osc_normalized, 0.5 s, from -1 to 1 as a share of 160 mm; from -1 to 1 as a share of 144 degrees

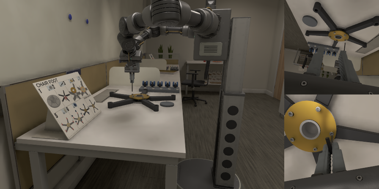R 590 -150 153, 1 1 -100, 99 11 1, 5. L 450 267 306, 0 -71 -71, 100 0 0, 30. Base. Camera 142 1365 429, 23 -94 -24, -97 -24 0

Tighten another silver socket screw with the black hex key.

[-0.016, -0.006, 0.013, 0.000, -0.001, 0.196, 1.00, 0.000, 0.000, 0.000, 0.000, 0.000, 0.000, 0.46, 0.000, 0.000, 0.000]
